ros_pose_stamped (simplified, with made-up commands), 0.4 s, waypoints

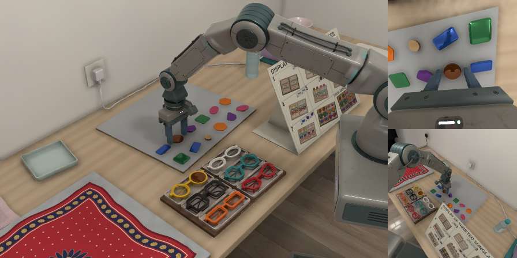R 672 -138 810, 0 0 -100, 47 88 0, 56. Base. Camera 284 1004 1719, 22 -78 -59, -97 -26 -2
pose: {position: {x: 0.6723, y: -0.1378, z: 0.8097}, orientation: {x: -0.244, y: -0.970, z: -0.001, w: 0.003}}
gripper: {position: 0.0558}
base: {forward: 0.0000, left: 0.0000, turn_left: 0.000}

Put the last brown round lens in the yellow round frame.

pose: {position: {x: 0.6728, y: -0.1377, z: 0.8069}, orientation: {x: -0.242, y: -0.970, z: -0.001, w: 0.003}}
gripper: {position: 0.0158}
